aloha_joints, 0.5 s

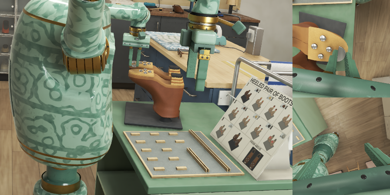R joints 12 129 11 122 164 -102 62, 319 -352 432, 0 0 -100, 0 -100 0, 110. L joints 89 114 -83 116 129 -110 -56, 243 556 257, -1 -1 -100, -100 7 1, 19. Torso joints 368. Base. Camera 84 -1454 702, 11 95 -28, 99 -8 10
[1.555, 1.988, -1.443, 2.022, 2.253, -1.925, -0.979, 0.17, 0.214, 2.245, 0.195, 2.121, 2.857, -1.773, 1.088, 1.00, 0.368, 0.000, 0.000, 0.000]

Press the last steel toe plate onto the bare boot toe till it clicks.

[1.558, 1.992, -1.468, 2.025, 2.227, -1.897, -0.994, 0.00, 0.213, 2.246, 0.195, 2.122, 2.857, -1.773, 1.089, 1.00, 0.368, 0.000, 0.000, 0.000]
